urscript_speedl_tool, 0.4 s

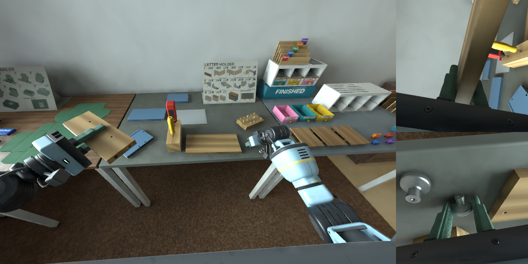R 295 568 482, -13 87 48, -97 -1 -24, 30. L -283 274 280, 52 0 85, 1 100 0, 16. Base. Head -3 45. Camera 1345, 0 70 71, 100 0 0

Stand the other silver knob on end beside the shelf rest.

speedl(in_tool([-0.023, -0.008, -0.044, -0.04, 0.01, 0.10]), a=5) # right
rq_move(254) # right
speedl(in_tool([0.000, 0.000, 0.000, 0.00, 0.00, 0.00]), a=5) # left
rq_move(255) # left
set_base([0.000, 0.000, 0.000])
set_head([0.00, 0.00])
